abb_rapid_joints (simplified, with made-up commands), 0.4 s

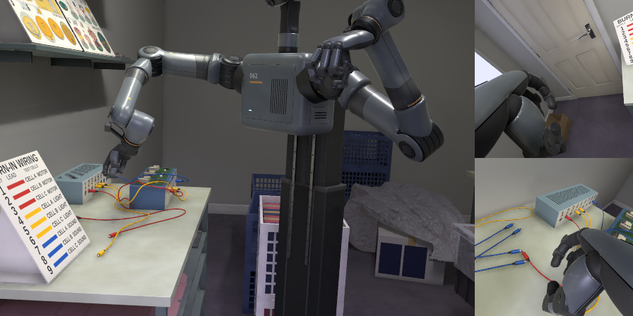R joints 81 69 -102 102 -117 87 -6, 509 -322 978, 36 -7 -93, -34 -94 -6, 10, tips 17 28 107, 26 65 109, 6 44 75, -13 40 67. L joints -8 56 56 136 81 -99 12, 392 440 1298, 20 -2 -98, -97 11 -20, 10, tips 18 -28 107, 26 -65 109, 6 -44 75, -13 -40 67. Torso joints 770. Base. Camera 1233 1112 1307, -66 -74 -16, -75 66 4
T_ROB_R: MoveAbsJ [80.9,68.9,-101.6,102.2,-116.5,87.3,-5.8], v10, fine, tool0;
T_ROB_R: g_MoveTo 10.5;
T_ROB_R: Set_thumb [16.9,27.6,107.0];
T_ROB_R: Set_index [25.6,65.4,108.6];
T_ROB_R: Set_middle [5.6,43.8,74.6];
T_ROB_R: Set_ring [-13.1,40.3,66.6];
T_ROB_L: MoveAbsJ [-7.6,56.5,56.4,136.4,80.8,-98.6,12.5], v10, fine, tool0;
T_ROB_L: g_MoveTo 10.1;
T_ROB_L: Set_thumb [17.6,-27.7,107.3];
T_ROB_L: Set_index [25.6,-64.8,108.7];
T_ROB_L: Set_middle [5.6,-43.9,74.6];
T_ROB_L: Set_ring [-13.1,-39.7,66.9];
Set_torso [770.4];
Set_base [0.0,0.0,0.0];

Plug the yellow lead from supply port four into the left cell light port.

T_ROB_R: MoveAbsJ [80.4,49.9,-98.9,89.1,-119.0,86.3,-10.4], v400, fine, tool0;
T_ROB_R: Set_thumb [16.3,27.7,107.1];
T_ROB_R: Set_index [25.8,65.3,108.7];
T_ROB_R: Set_middle [5.6,43.8,74.7];
T_ROB_R: Set_ring [-13.2,40.6,66.4];
T_ROB_L: MoveAbsJ [-7.6,56.5,56.5,136.4,80.9,-98.6,12.5], v10, fine, tool0;
T_ROB_L: g_MoveTo 10.3;
T_ROB_L: Set_thumb [17.3,-28.1,106.7];
T_ROB_L: Set_index [25.5,-65.3,108.3];
T_ROB_L: Set_middle [5.6,-43.9,74.5];
T_ROB_L: Set_ring [-13.4,-40.5,66.4];
